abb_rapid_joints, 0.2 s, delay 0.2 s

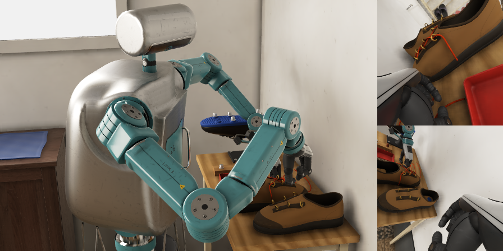R joints 63 33 -42 112 70 -87 1, 477 -100 239, 0 0 -100, 51 86 0, 4, tips 18 33 107, 18 61 108, 6 43 74. L joints 84 82 -118 104 117 -20 -56, 387 373 10, 0 0 -100, -66 75 0, 5, tips 18 -33 106, 18 -62 108, 7 -44 74. Torso joints 300. Base. Camera 469 -1337 817, -20 92 -32, 98 21 -2
T_ROB_R: MoveAbsJ [63.1,33.5,-41.8,112.1,69.6,-86.6,0.5], vmax, fine, tool0;
T_ROB_R: g_MoveTo 4.2;
T_ROB_R: Set_thumb [17.6,33.1,106.8];
T_ROB_R: Set_index [18.0,61.0,107.7];
T_ROB_R: Set_middle [6.3,43.5,74.2];
T_ROB_L: MoveAbsJ [83.6,81.6,-118.1,103.5,116.7,-19.6,-56.5], vmax, fine, tool0;
T_ROB_L: g_MoveTo 4.8;
T_ROB_L: Set_thumb [17.5,-32.9,106.2];
T_ROB_L: Set_index [17.8,-61.7,108.2];
T_ROB_L: Set_middle [6.6,-43.9,73.9];
Set_torso [299.9];
Set_base [0.0,0.0,0.0];

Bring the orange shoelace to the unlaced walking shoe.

T_ROB_R: MoveAbsJ [63.1,33.4,-41.8,112.0,69.6,-86.6,0.5], vmax, fine, tool0;
T_ROB_R: g_MoveTo 4.7;
T_ROB_R: Set_thumb [17.7,33.0,106.8];
T_ROB_R: Set_index [17.5,60.4,108.1];
T_ROB_R: Set_middle [6.3,43.7,74.3];
T_ROB_L: MoveAbsJ [78.8,78.9,-115.5,100.2,124.6,-20.1,-67.7], vmax, fine, tool0;
T_ROB_L: g_MoveTo 5.0;
T_ROB_L: Set_thumb [17.6,-32.6,106.3];
T_ROB_L: Set_index [18.0,-61.6,108.3];
T_ROB_L: Set_middle [6.6,-44.1,73.4];
